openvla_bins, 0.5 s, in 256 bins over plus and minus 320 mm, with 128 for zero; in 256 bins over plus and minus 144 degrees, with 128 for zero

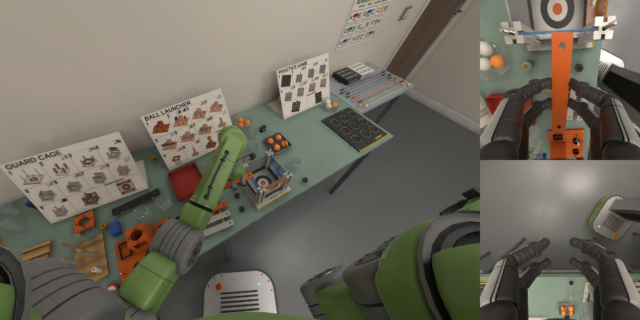R 598 182 533, 0 58 81, -85 43 -31, 29, tips 19 -23 146, 18 23 147, -18 23 147, -18 -23 147. L -24 88 755, 0 58 81, 44 73 -52, 19, tips 18 18 146, 18 -17 146, -18 -18 146, -18 18 146. Base. Camera 838, 0 -58 -81

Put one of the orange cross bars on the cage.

128 128 128 128 128 128 60 128 128 128 128 128 128 128 128 128 128 128 128 182 119 127 128 126 125 10 128 128 128 128 128 128 128 128 128 128 128 128 128 128 128
